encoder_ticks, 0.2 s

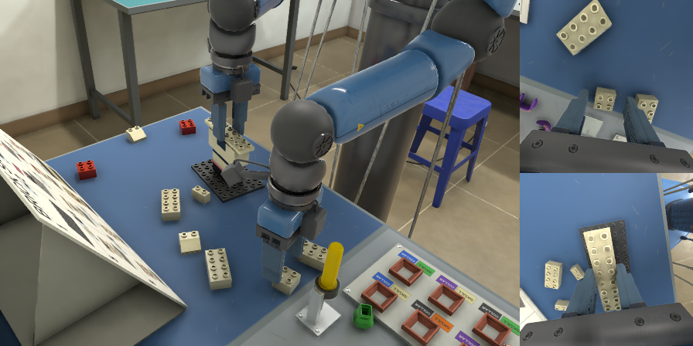R joints -31 -12 108 0 -95 -50, 318 -74 112, 1 0 -100, -99 16 -1, 31. L joints -6 0 84 0 -83 109, 424 179 47, 0 0 -100, -98 -22 0, 52. Torso joints 821. Base. Camera 785 457 539, -58 -55 -59, -72 69 7
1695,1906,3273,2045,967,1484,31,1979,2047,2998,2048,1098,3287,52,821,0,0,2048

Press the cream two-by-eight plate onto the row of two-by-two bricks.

1698,1911,3240,2048,990,1481,0,1980,2051,2995,2048,1096,3286,52,820,0,0,2048
